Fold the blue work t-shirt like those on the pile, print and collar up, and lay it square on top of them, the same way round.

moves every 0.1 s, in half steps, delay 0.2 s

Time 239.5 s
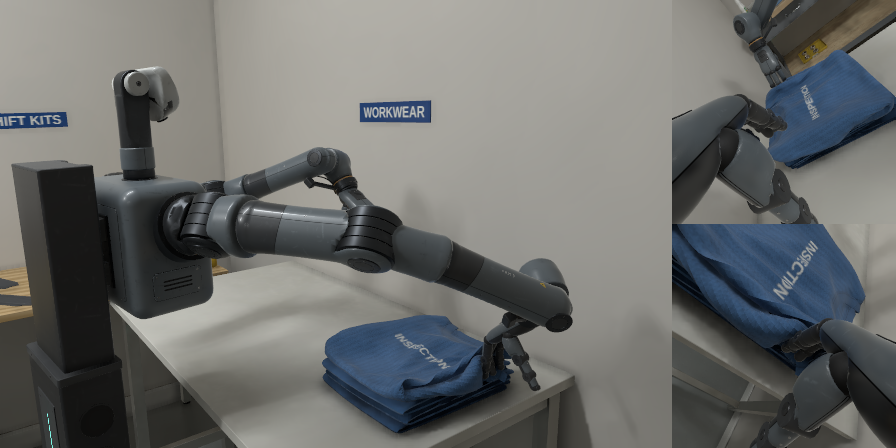C512 R580630507517598490452517586096t517487622i529606624m506607624r482607621e510550466 L511583595500600501435499576096t517512622i529398625m506393625r482393621e413559635

R493498511i500502499
R493498509
R495500507i500502499
R497500505i500504498
Ri501506498m500501500
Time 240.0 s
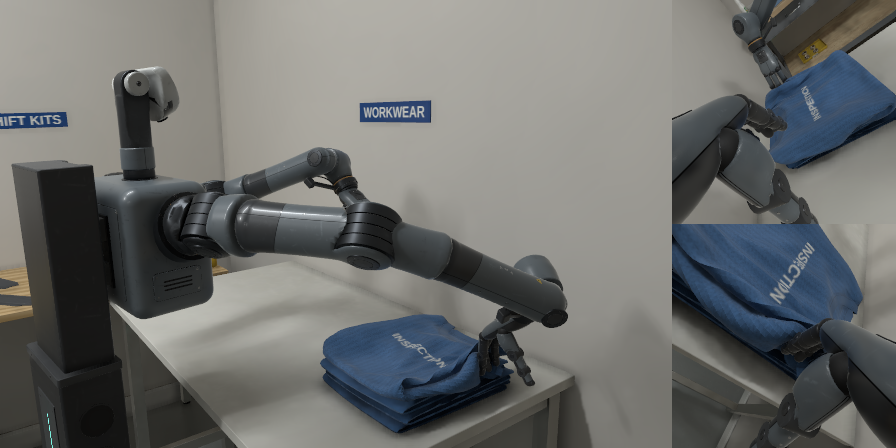C512 R578629509517598490452517586096t517487622i529602625m506606625r482607621e510549465 L511583595500600501435499576096t517512622i529398625m506393625r482393621e413559635

Ri501507497
Ri501507497
Ri501507497m500501500
hold
Rm500501500
Ri501507497
Ri501508497
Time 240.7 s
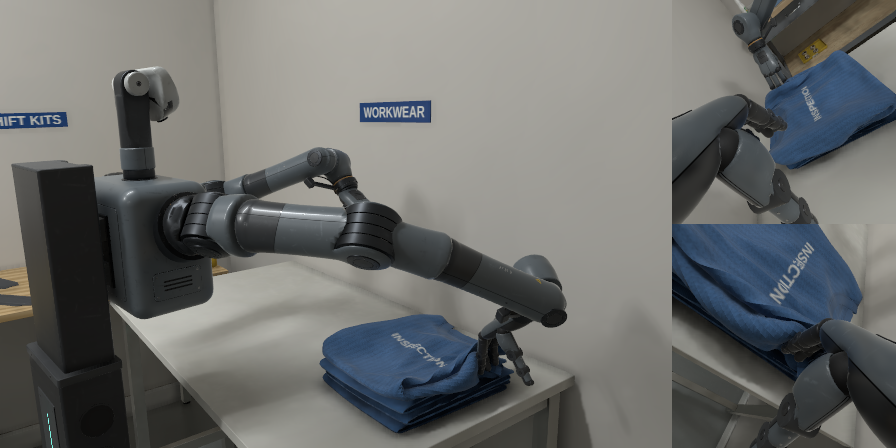C512 R578629509517598490452517586096t517487622i529604624m506607625r482607621e510549465 L511583595500600501435499576096t517512622i529398625m506393625r482393621e413559635

hold
R500496498
R501494496
R507490491i500502499
R510486484i500498501
R513480478i500495502
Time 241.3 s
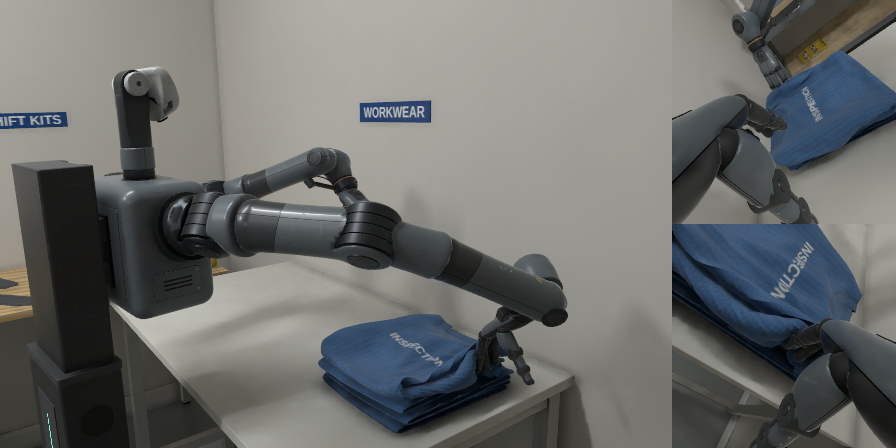C512 R578628509516598490452517586096t517487622i530612621m506607625r482607621e510549465 L511583595500600501435499576096t517512622i529398625m506393625r482393621e413559635

R515474476
R510456484504500499500
R501438496506498499500
R496430503508498499500
R495430507508498499500
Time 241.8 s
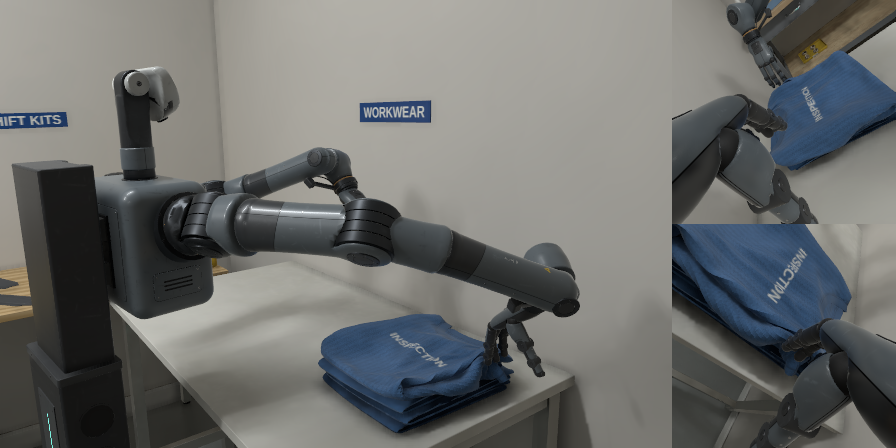C512 R581619505517598492451515586096t517487622i529607623m506607625r482607621e509546464 L511583595500600501435499576096t517512622i529398625m506393625r482393621e413559635

R493432509508498501500
R493436509508496501500
R492438513506494503500
R488438516505492505500
R485440522503490506500
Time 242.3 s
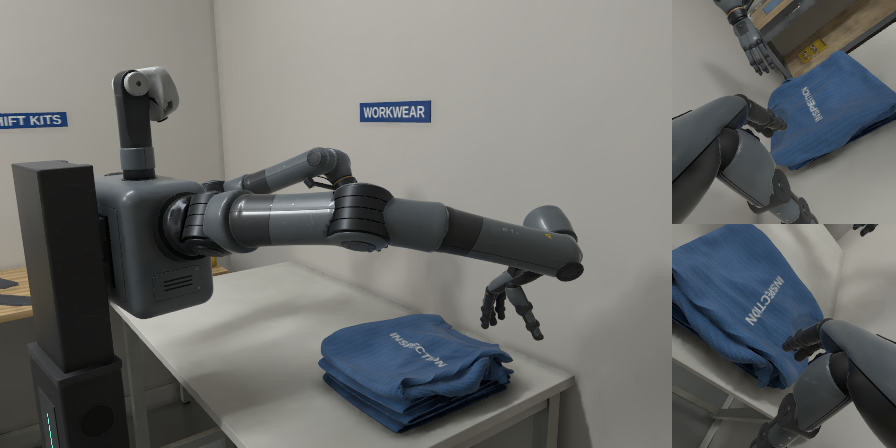C512 R579601507517599500448509585096t517487622i529607623m506607625r482607621e507540461 L511583595500600501435499576096t517512622i529398625m506393625r482393621e413559635

R481442525503490506500e501480508
R478442531503490506500e501476510
R474442534503492506500e499484504
R471446536503490506500e501486506
R470450534503490508500
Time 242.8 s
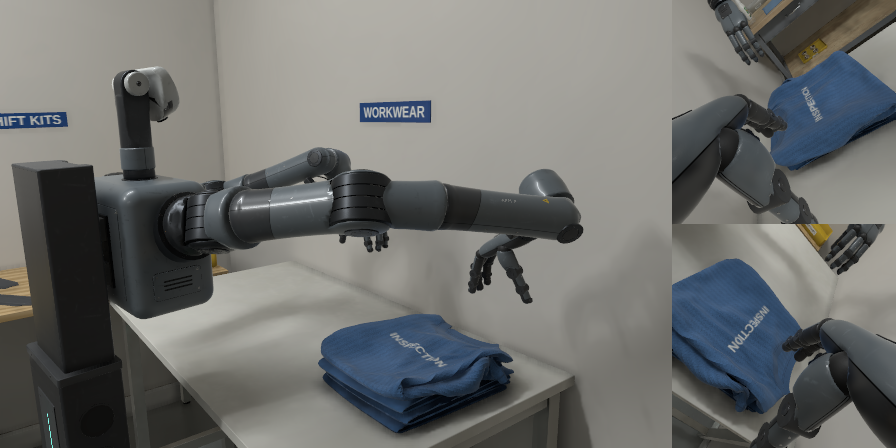C512 R574585514512599504440504580096t517487622i529607623m506607625r482607621e507535462 L511583595500600501435499576096t517512622i529398625m506393625r482393621e413559635

R481468525
R491488511502498502500
hold
R501500496
L500500498
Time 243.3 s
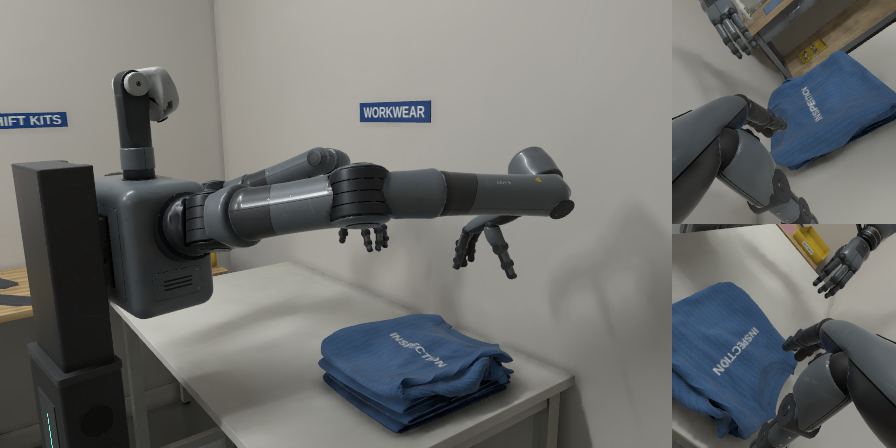C512 R569578519509599506436501577096t517487622i529607623m506607625r482607621e507533463 L511583595500600501435499576096t517512622i529398625m506393625r482393621e413559635

R499502496 L500502500
R503518477498502500500 L494522501496502499500
R508536454498506502500 L488544504493504495500e473526512
R508546442498508502500 L484556504491506493500
R508550440498506502500 L484556504491506493500
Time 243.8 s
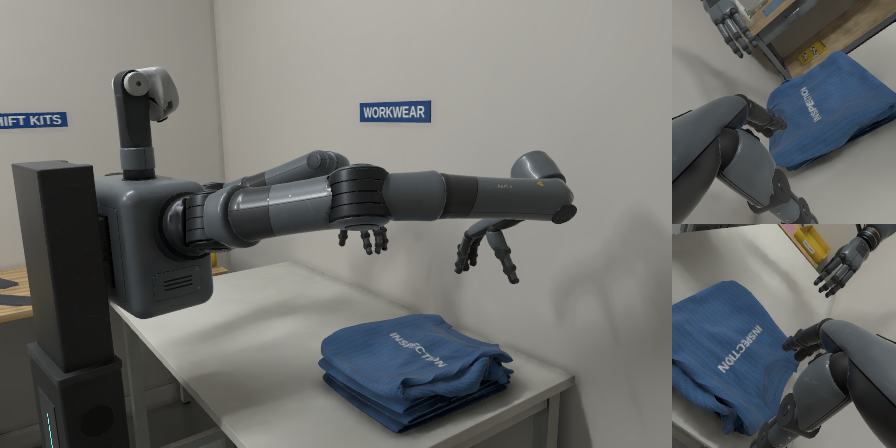C512 R570582514508600506438501578096t517487622i529607623m506608625r482607621e506534461 L510587595502600498436502577096t517512622i529398625m506393625r482393621e411562636

R507552447498506502500 L484556502491506493500
R506554453498506502500 L486556504491506491500
R504556455498506502500 L486558504491504493500
R502556455498506502500 L486558502491504493500
R500556460498506502500 L486558498491506493500
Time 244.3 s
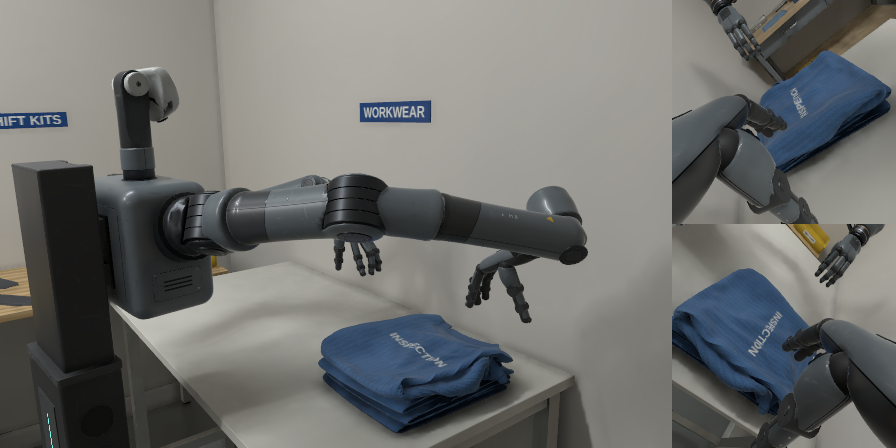C512 R572596501506600504443500582096t517487622i529607623m506608625r482607621e505538458 L506603596508599489441513580096t517512622i529398625m506393625r482393621e403573637

R499558462498506502500 L486556498491506493500
R497562466 L487558496
R495562466500502500500 L487558496
R494566469 L487558494
R494568473 L487556494
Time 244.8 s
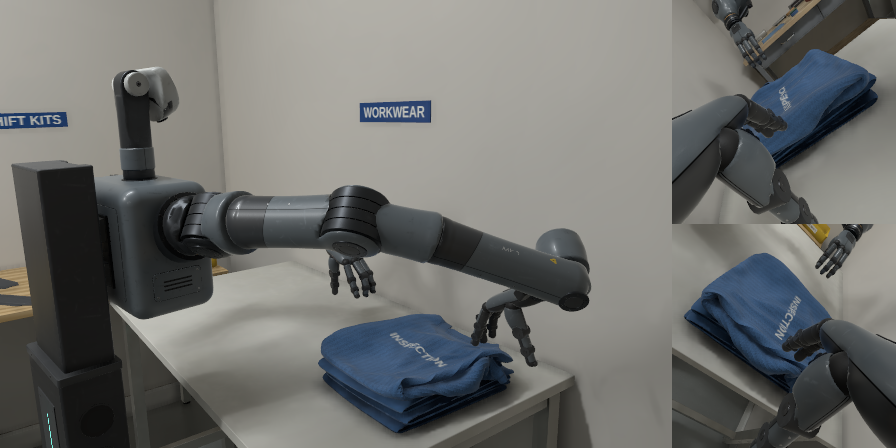C512 R572612491504600503446500584096t517487622i529607623m506608625r482607621e505543456 L503618595512598483445521581096t517512622i529398625m506393625r482393621e398582635

R495568480 L491558495
R496568488498500500500 L498558498e499514492
R498570498 L500558500
R498570502 L502556498
R495552505 L505542493
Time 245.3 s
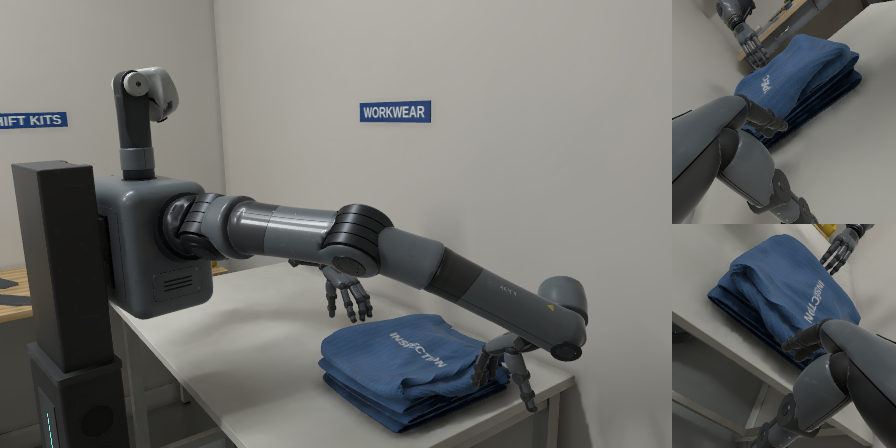C512 R571631486504600503447500585096t517487622i529607623m506608625r482607621e506551458 L501634594512598483445521581096t517512622i529398625m506393625r482393621e396588633

R491530509 L508524487
R490514514 L510512482
R488506516 L513506480
R488500516 L515500480
R488498518 L513498480
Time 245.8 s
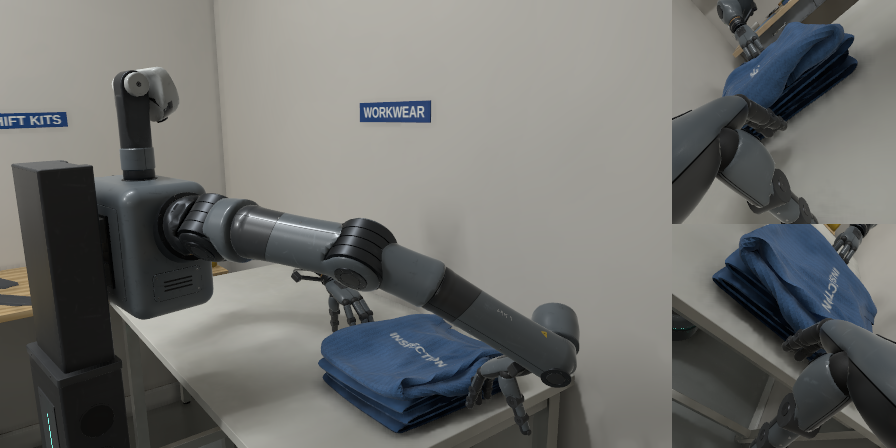C512 R569639489504600503447500585096t517487622i529607623m506608625r482607621e506554459 L504640590512598483445521581096t517512622i529398625m506393625r482393621e399590630

R490494516 L512494482
R490490514 L508492485
R492484513e499480494 L508488487
R493480511e497478496 L508484487
R493480511 L510482486
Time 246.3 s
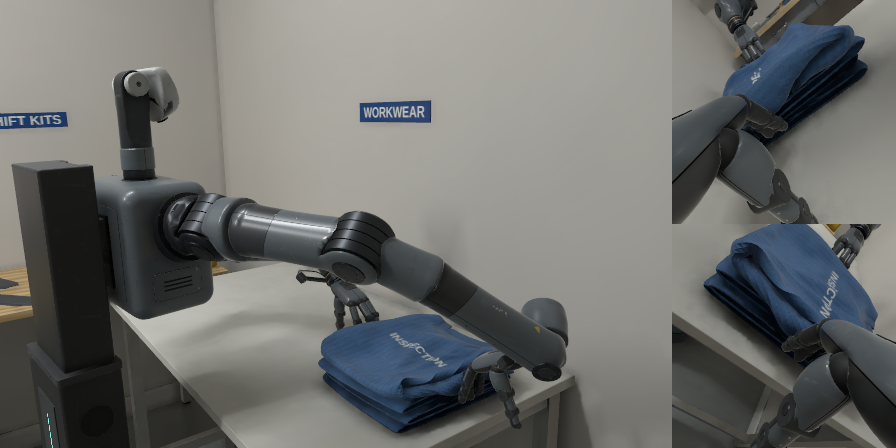C512 R566637493504600503447500585096t517487622i529607623m506608625r482607621e505550457 L507639585512598483445520581096t517512622i529398625m506393625r482393621e402590628

R491480509 L510484486
R492482513 L510488486
R492486513 L510490486
R491492511 L510494484
R491496511 L510496484
